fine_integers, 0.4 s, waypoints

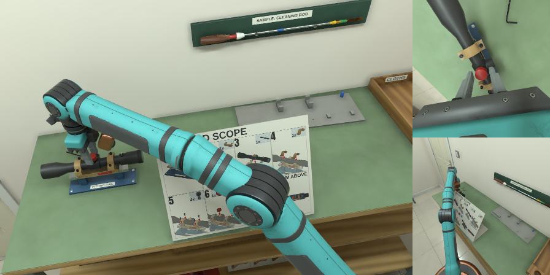R 603 742 984, 0 0 -100, 97 -25 0, 35. Base. Camera -147 447 1757, 69 -6 -72, -15 -99 -7
60267,74209,98393,24791,19294,-19,3517,0,0,0

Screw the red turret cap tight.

60333,74208,98445,13716,28264,-62,3517,-17,-99,-1
